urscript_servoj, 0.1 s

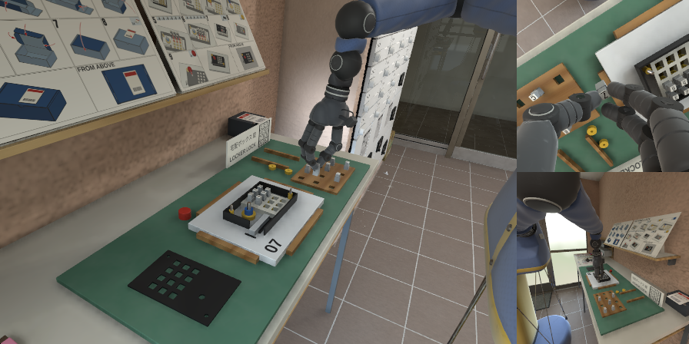R joints 106 67 -112 136 -73 -5 101, 544 -336 125, 10 9 -99, 55 83 13, 2, tips 0 -13 176, 15 14 178, -15 9 177. Torso joints 717. Base. Camera 289 493 522, 41 -79 -46, -87 -49 6
servoj([1.8449, 1.1670, -1.9614, 2.3652, -1.2800, -0.0888, 1.7541])
rq_move(251)
set_thumb([0.000, -0.013, 0.176])
set_index([0.015, 0.014, 0.178])
set_middle([-0.015, 0.009, 0.177])
set_torso([0.717])
set_base([0.000, 0.000, 0.0000])

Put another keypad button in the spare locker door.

servoj([1.8303, 1.0433, -1.9470, 2.3423, -1.2491, -0.0858, 1.8623])
rq_move(255)
set_thumb([0.000, -0.011, 0.175])
set_index([0.015, 0.011, 0.177])
